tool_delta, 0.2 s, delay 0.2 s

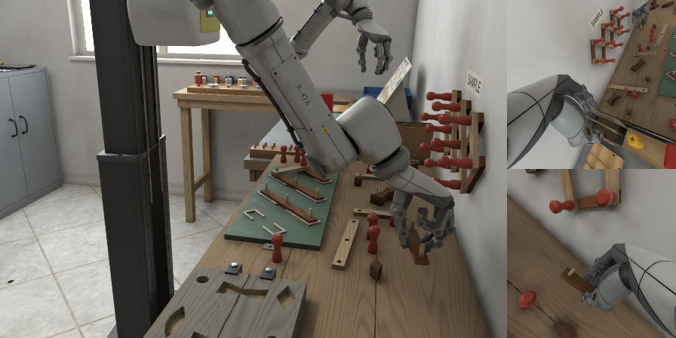R 286 375 708, 0 100 0, 100 0 -9, 18, tips 15 31 134, 25 65 135, 6 64 135, -11 45 62. L 361 167 1426, 0 100 0, -59 0 80, 45, tips 14 -20 134, 26 -82 135, 7 -81 136, -11 -44 71. Camera 1275, 0 33 95, 100 0 0

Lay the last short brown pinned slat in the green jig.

R550416480501500479485t500511497i499494498m500495498r500501499 L500500500t500500500i500500500r500500500
